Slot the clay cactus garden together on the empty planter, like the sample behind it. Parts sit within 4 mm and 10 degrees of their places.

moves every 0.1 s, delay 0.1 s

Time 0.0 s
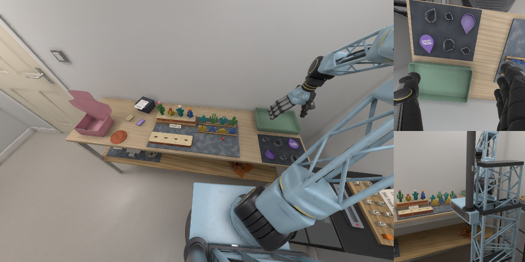C554 R630643388500600500400500505152t500408676i530590678m500590678r470590678e592514296

hold
Ri500503499r500503499
Ri500513494r500513494
Ri500520490r500520490
Ri500528482r500528482
Ri500522485r500522485
Ri500515489r500515489
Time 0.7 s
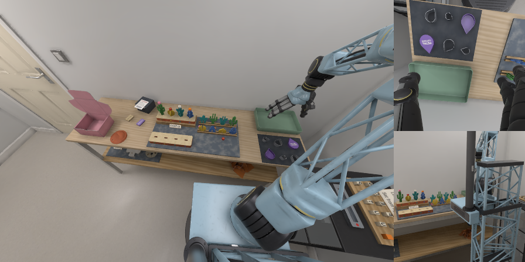C554 R630643388500600500400500505152t500407676i530613666m500590678r470613666e592514296

Ri500508494r500508494
hold
hold
R496498501t500504500m500497500
R490494503500501500500t500507500m500493500
R482493507500504500500t500510500m500490500
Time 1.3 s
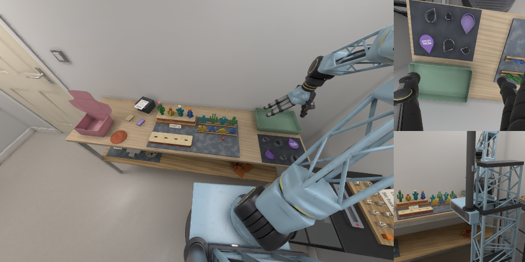C554 R630642388500600500400500505152t500408676i530623658m500590678r470623658e592513296

R475495509500507500500t500511500m500489500
R471498510500510500500t500510499m500490499
R471499510500512500500t500508499m500490499
R471500510500513500500t500507499m500490499
R472501510500514500500t500506500m500489500
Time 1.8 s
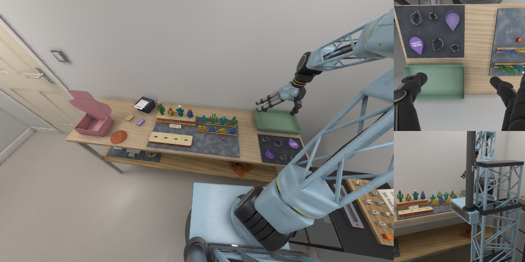C554 R617640392500600500402500520127t500423676i530623658m500573678r470623658e586512298

R472502510500515500500t500507500m500489500
R471502510500516501500t500507500m500488500
R471503510500516501500t500508500m500488500
R471503510500517500500t500509500m500488500
R471504510501517500500t500509500m500488500
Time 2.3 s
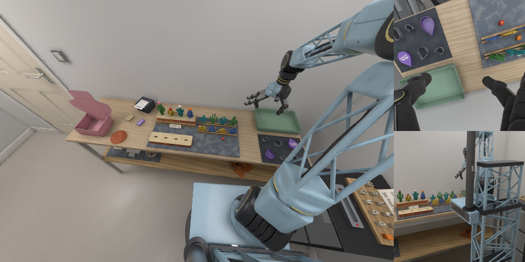C554 R601641397500600500412500547101t500432676i530623658m500556678r470623658e580512301

R471504510501517500500t500509500m500488500
R472505510500516500500t500509500m500488500
R472506510500515500500t500509500m500488500
R472506510500515501500t500509500m500488500
R472506510500514501500t500510500m500488500
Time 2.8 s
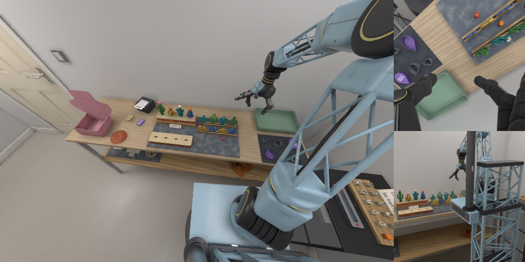C554 R585644402500600500431500573072t500444676i530623658m500539678r470623658e574512306

R473508510500513500500t500511500m500488500
R473510510500512500500t500512500m500489500
R475513508501509500500t500512500m500496500
R479516507501506500500t500512500m500495500
R486517505t500512500
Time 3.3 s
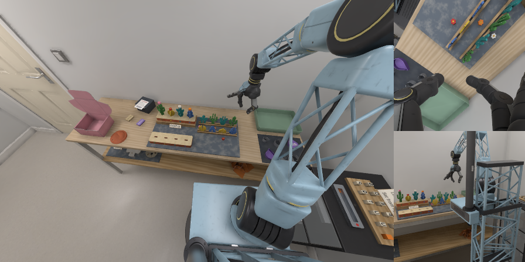C554 R571649407500600500450500587041t500458676i530623658m500523678r470623658e570514312

R494516503500501500500t500513500
R499511500t500512500m500499500
Rt500506498i500499500m500489497r500499500
Rt500501500i500501499m500500501r500501499
Rt500502500i500502498m500501501r500502498
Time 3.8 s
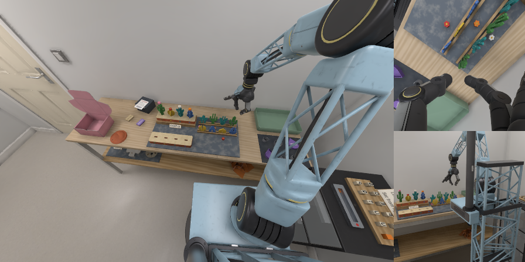C554 R567656409500600500453500588021t500474676i530623659m500519678r470623659e569516317

Ri500505496m500506501r500505496
R495499501500501500500t500503500m500503500
R487497503500503500500m500501500
R472499506500509500500i500501499r500501499
R456503509500518500500
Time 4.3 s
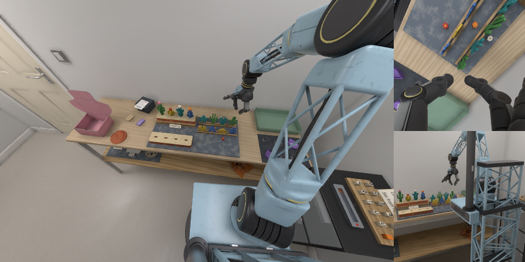C554 R564655409500600500455500589021t500476676i530625657m500521678r470625657e568516317

R446507512500525500500
R444510513500529500500
R447513511501527501500
R454515510501522501500
R465516507500515500500
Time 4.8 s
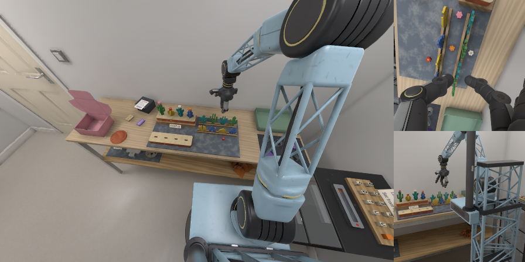C554 R537659415500600500498500600020t500477676i530625657m500521678r470625657e555519325

R481516504500507500500
R493512501
R499505500501500501500
R500501500
hold
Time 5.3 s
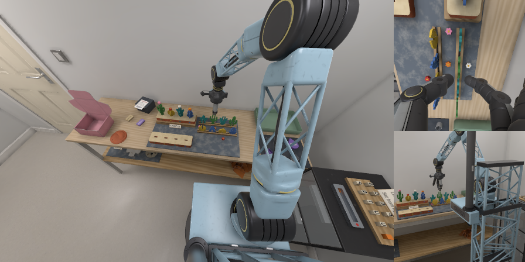C554 R527666417500600500512500599020t500477676i530625657m500521678r470625657e549523330

hold
R501505499e504502503
R501512498
R501519499
R500524500
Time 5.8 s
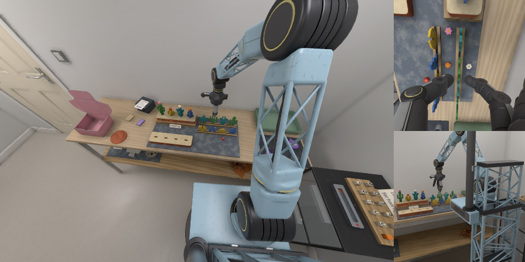C554 R528670416500600500512500599020t500477676i530625657m500521678r470625657e550524331

R500529500
R500531500
R500527500
R500522500t500501500m500498500
R500515500t500505500m500495500
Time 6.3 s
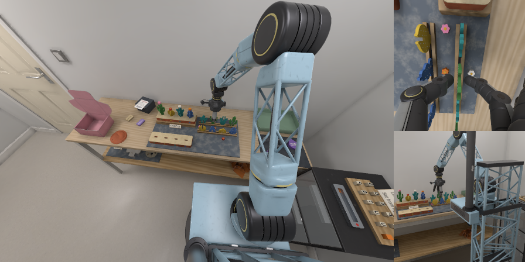C554 R528684416500600500512500599020t500477676i530625657m500521678r470625657e549530339

R500509499m500495500
R500503500t500505500m500495500
R500501500t500505500m500495500
Rt500505500m500495500
Rt500505500m500495500
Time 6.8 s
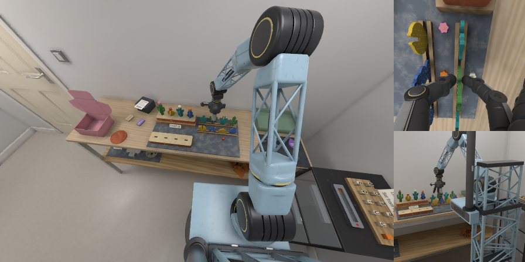C554 R528688416500600500512500599008t500483676i530625657m500514678r470625657e548532342

Rt500505500m500494500
Rt500501500m500497499
R500498500t500505497i500497503m500490495r500497503
R500492500t500509496i500493506m500484492r500493506
R500484500t500511495i500493506m500483492r500493506
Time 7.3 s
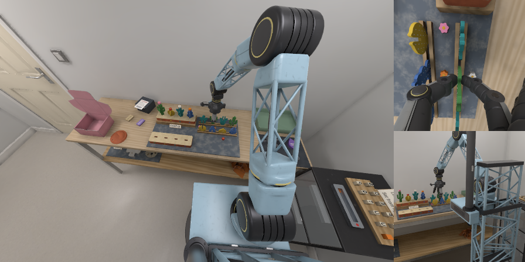C554 R528687416500600500512500599002t500485676i530624658m500510678r470624658e548532342

R497473498t500511495i500492506m500483492r500492506
R491465496i500492506r500492506
R477460493i500492506r500492506
R463459488i500492505r500492505
R451464484i500492505r500492505
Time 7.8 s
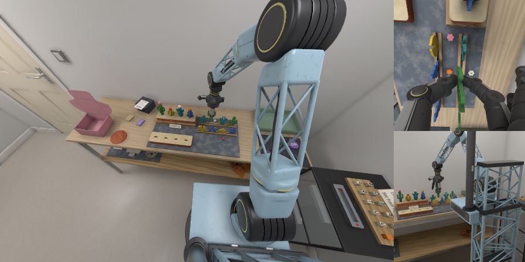C554 R521671414500600500512500599000t500486675i530612667m500510678r470612667e547525333

R445471482501500500500i500493505r500493505
R441479482i500492505r500492505
R439484481i500495503r500495503
R438489481500500500500i500501499r500501499
R439492480501499500500i500501499r500501499
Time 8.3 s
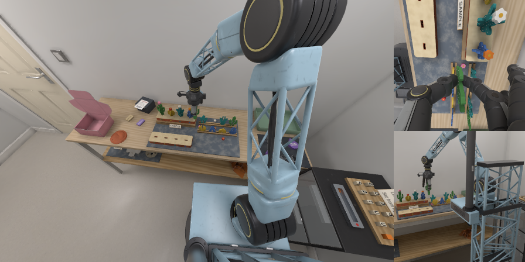C554 R490657404500600502512498599000t500486675i530601674m500510678r470601674e536519321

R439495480i500499500r500499500
R438498480501500500500
R438503480t500510496i500497502r500497502e474508502
R438506480i500496502r500496502e473510504
R439509481501500501500e470512504
